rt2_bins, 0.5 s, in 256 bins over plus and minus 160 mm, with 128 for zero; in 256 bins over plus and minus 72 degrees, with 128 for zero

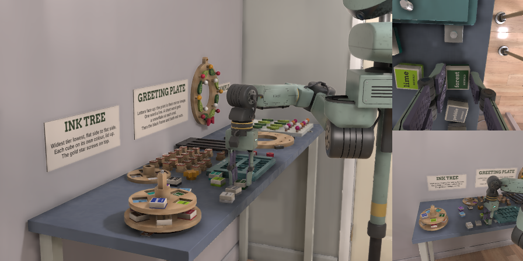R 513 -85 29, 0 0 -100, -97 25 0, 34. Camera 445 1316 450, 14 -97 -19, -99 -14 0

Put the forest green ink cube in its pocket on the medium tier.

0 128 129 141 128 128 128 218
